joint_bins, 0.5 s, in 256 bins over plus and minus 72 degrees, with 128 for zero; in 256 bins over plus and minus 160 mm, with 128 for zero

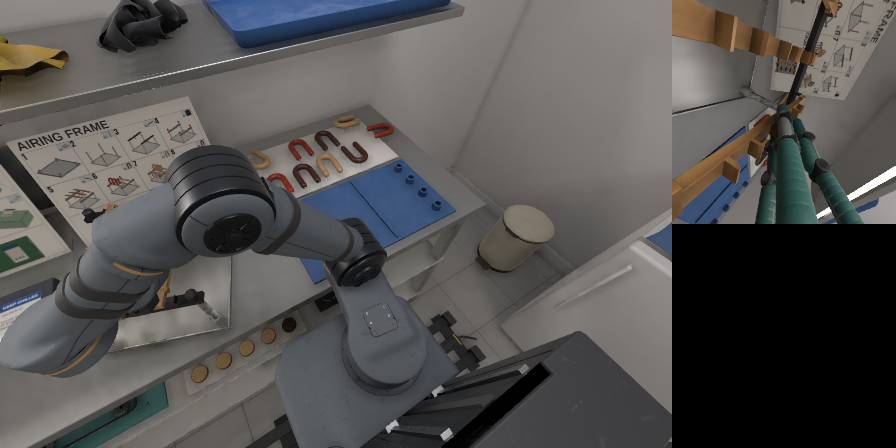R joints 8 -97 28 97 -85 101 -53, 459 273 194, 80 -27 -54, 53 74 42, 19. Torso joints 704. Base. Camera 4 132 669, 51 -30 -81, -50 -87 0

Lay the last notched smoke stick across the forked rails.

129 127 131 130 128 125 132 21 128 128 128 128
